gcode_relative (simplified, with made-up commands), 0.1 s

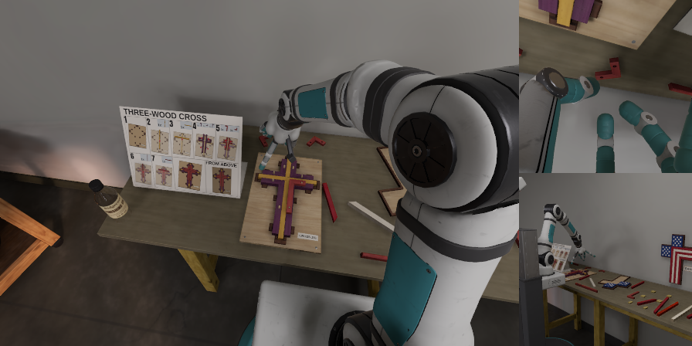R 610 233 125, 46 19 -87, 45 79 41, 29, tips 0 -23 146, 112 -36 129, 13 18 146, -13 18 147, -109 -35 133. Base. Camera 14 199 705, 60 9 -80, 15 -99 0

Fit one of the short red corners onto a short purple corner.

G91 G1 X15.4 Y6.9 Z-3.6 A-0.3 B4.2 C-3.0 S29.2
